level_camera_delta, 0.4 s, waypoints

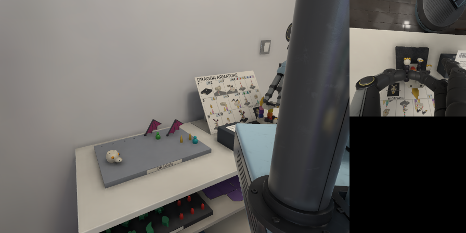R 499 235 842, -7 100 -3, -89 -8 -46, 2, tips 0 -16 158, 30 94 177, 0 10 160, -30 102 174. Camera 409, -1 34 94, 100 4 0

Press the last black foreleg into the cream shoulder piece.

R482499521500499500498t500507496i500501500m500486490r500506496
